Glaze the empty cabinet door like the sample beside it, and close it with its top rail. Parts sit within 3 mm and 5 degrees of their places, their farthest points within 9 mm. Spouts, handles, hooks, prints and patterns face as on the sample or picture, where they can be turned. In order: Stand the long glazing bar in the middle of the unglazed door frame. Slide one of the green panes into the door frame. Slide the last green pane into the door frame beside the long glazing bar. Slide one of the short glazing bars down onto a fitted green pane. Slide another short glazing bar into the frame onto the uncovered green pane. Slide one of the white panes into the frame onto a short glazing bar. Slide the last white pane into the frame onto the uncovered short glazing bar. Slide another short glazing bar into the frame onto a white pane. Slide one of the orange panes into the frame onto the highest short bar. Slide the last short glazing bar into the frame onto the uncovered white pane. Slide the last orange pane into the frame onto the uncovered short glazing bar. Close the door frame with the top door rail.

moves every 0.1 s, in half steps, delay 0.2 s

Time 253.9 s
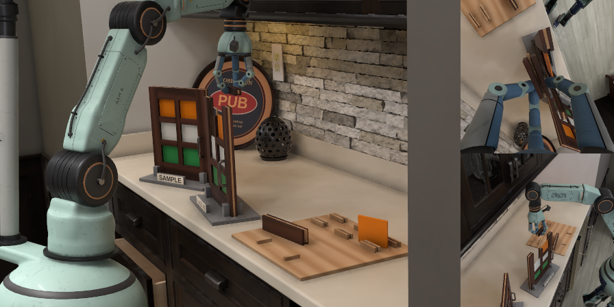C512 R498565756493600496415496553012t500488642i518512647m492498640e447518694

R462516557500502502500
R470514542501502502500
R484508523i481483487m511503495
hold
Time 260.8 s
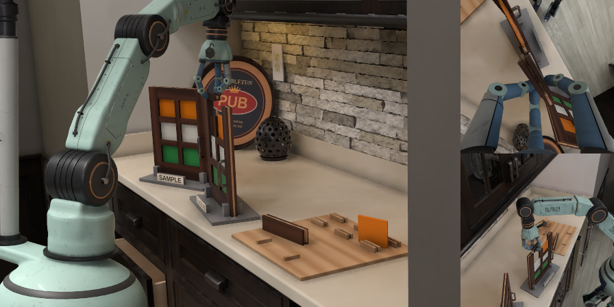C512 R485571775490599494424496564012t500488642i520510647m492498640e447525706

R500506500
R500506502i481484488
R500506502
Ri481483488m511503496
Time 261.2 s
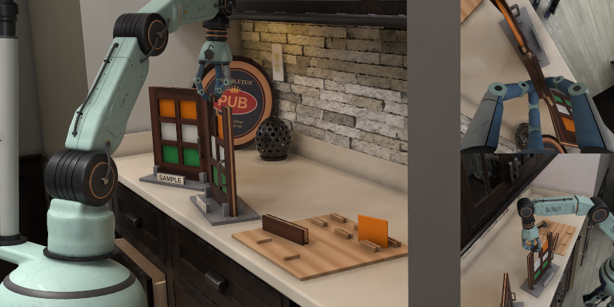C512 R485572775490599495425496566012t500488642i518512647m492498640e446525705

hold
hold
R500502500
hold
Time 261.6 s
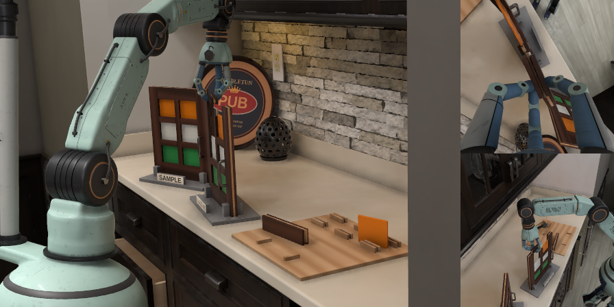C512 R485572775490599495425496566012t500488642i519511647m492497640e446525706

Ri481483487m511505496
hold
hold
hold
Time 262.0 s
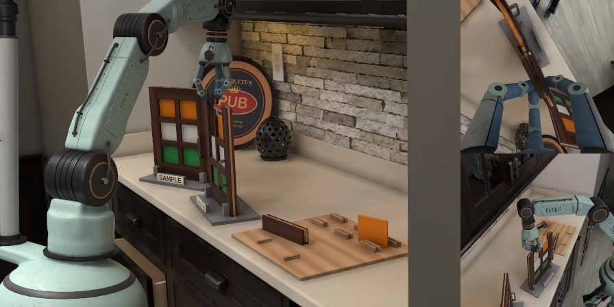C512 R485573775490599495425496566012t500488642i519510647m492498640e446525705

hold
R498500500500498500500
R498500500500496500500
Ri480483487
R498502500500498500500
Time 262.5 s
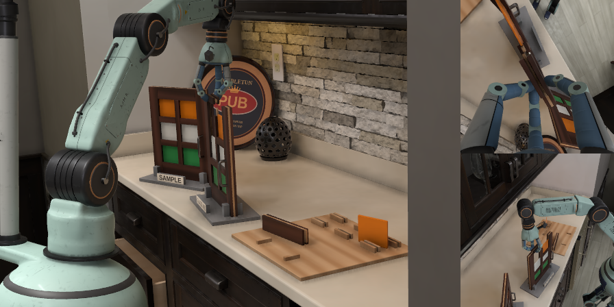C512 R485573775490599495425496566012t500488642i520510647m492498640e446524705

R498502500500498500500
R498502500500498500500
R500502500500498500500
R500504500i481482487m511505496
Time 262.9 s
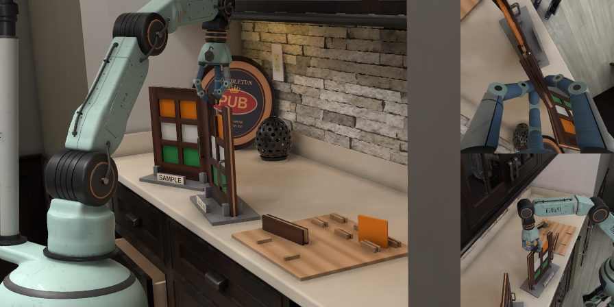C512 R485573775491599495423496564012t500488642i520509647m492498640e446524705

hold
R498504501
hold
R498502500
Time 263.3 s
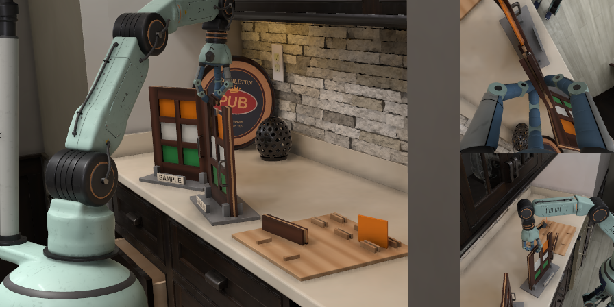C512 R485573776491599495423496563012t500488642i520509647m492498640e446524705

hold
hold
Rm510506497
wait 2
R498502500500502500500
R498504500500504500500
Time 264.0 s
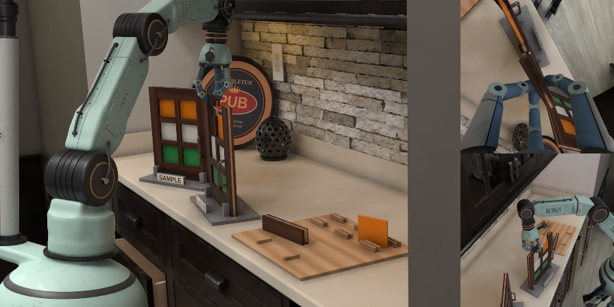C512 R485573776491599495423496563012t500487642i520509647m492498639e446524705

R496512499
R496520499
R498524500
R498524501t499508496i482482487m511507497
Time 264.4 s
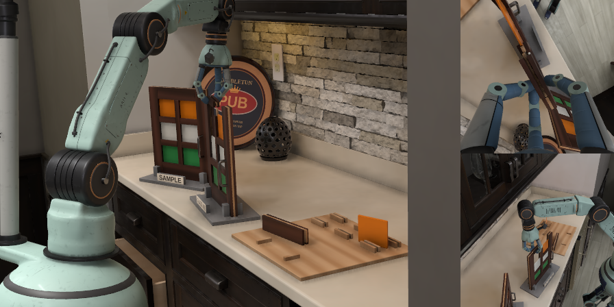C512 R485575776490599496424496565012t500487642i520509647m492498639e446524705

R498516500
hold
hold
hold
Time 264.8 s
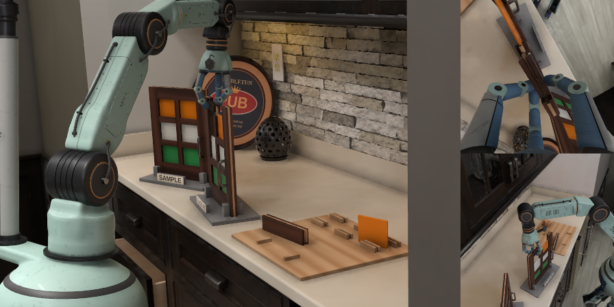C512 R485578776490599496424496565012t500488642i521508647m492498640e446524705

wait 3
R496502499500504500500
R496504499500506500500
R497508497
R497512497
